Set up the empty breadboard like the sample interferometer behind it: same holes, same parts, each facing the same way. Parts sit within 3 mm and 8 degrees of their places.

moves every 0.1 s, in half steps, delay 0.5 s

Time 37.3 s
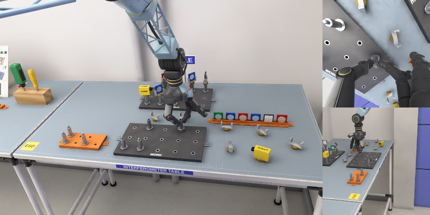C531 R501670497505600503586494550010t500481675i530599675m500515677r470601674e462516425

R499506499t500499500m500501500r500501500
R500506500
Rt500499500r500499501
R499498501t500499500m500501500r500499501
R499496501t500497500i500505497m500504500r500504498
R500492500t500492500i500511493m500509500r500510494
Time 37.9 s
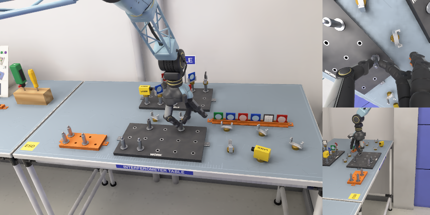C531 R501672497506600503586494550011t500481675i530599675m500515677r470603674e462517425

R500484500t500489500i500514491m500511500r500513491
R499472499t500492500i500515490r500516488
R486458501t500496500i500515489r500513489
R469450502i500511491r500510492
R438458503500498500500i500507494r500506495
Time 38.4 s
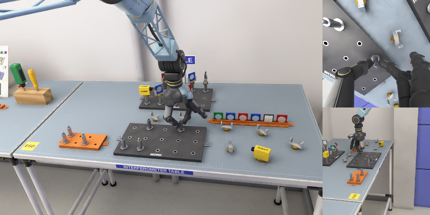C531 R501672497506600503586494550016t500478675i530600675m500518678r470602674e462518425

R412472505i500504496r500504497
R393484506
R386490508
R381496507
R383496505e438468536
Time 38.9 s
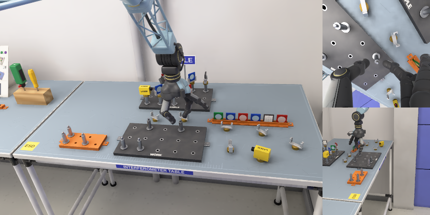C531 R497663498506600503586493550035t500469676i530621660m500528678r470622659e459505427

R383496508
R384496506
R383496508
R381494507
R383496505
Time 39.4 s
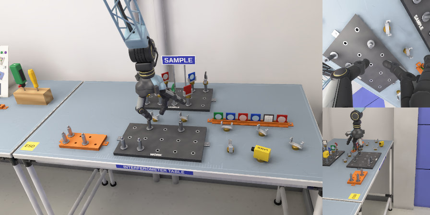C531 R472660499506600504586493551036t500469676i530624657m500528678r470624657e447495434

R383496505
R383494508
R383496508e419486522
R383496505
R383496508
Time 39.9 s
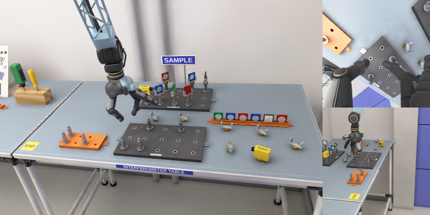C531 R440659500506600503586493551036t500469676i530624657m500528678r470624657e424487445

R384494506
R386496508
R398498506500500500500
R410500505
R429506504
